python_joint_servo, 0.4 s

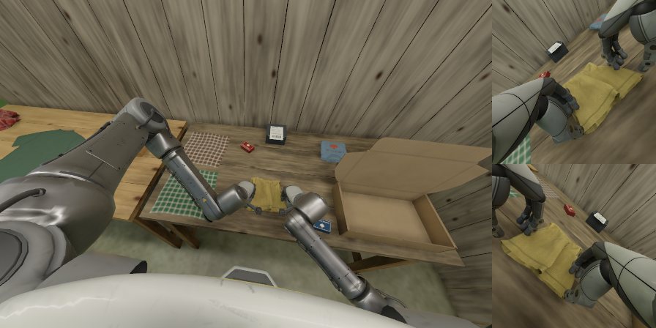R joints 2 22 -44 122 -4 -78 40, 462 -116 54, -2 2 -100, 98 20 -2, 33, tips 15 26 134, 25 75 135, 6 75 135, -12 76 131. L joints 74 34 -126 123 7 -72 132, 454 48 55, -2 -2 -100, -98 18 2, 33, tips 14 -26 134, 25 -76 135, 6 -75 135, -11 -76 132. Torso joints 842. Base. Head 9 52. Camera 129 11 734, 61 9 -79, 15 -99 0
right.servo_j([0.039, 0.385, -0.764, 2.134, -0.069, -1.366, 0.691])
right.gripper.move(0.033)
right.move_thumb(0.015, 0.026, 0.134)
right.move_index(0.025, 0.075, 0.135)
right.move_middle(0.006, 0.075, 0.135)
right.move_ring(-0.012, 0.076, 0.131)
left.servo_j([1.284, 0.587, -2.204, 2.140, 0.116, -1.259, 2.297])
left.gripper.move(0.033)
left.move_thumb(0.014, -0.026, 0.134)
left.move_index(0.025, -0.076, 0.135)
left.move_middle(0.006, -0.075, 0.135)
left.move_ring(-0.011, -0.076, 0.132)
torso.move(0.842)
base.move(0.000, 0.000, 0.000)
head.move(0.150, 0.900)

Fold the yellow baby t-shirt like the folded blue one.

right.servo_j([0.016, 0.382, -0.780, 2.089, -0.114, -1.307, 0.698])
right.move_thumb(0.015, 0.025, 0.134)
right.move_ring(-0.012, 0.075, 0.131)
left.servo_j([1.230, 0.571, -2.195, 2.098, 0.091, -1.274, 2.276])
left.move_thumb(0.015, -0.026, 0.134)
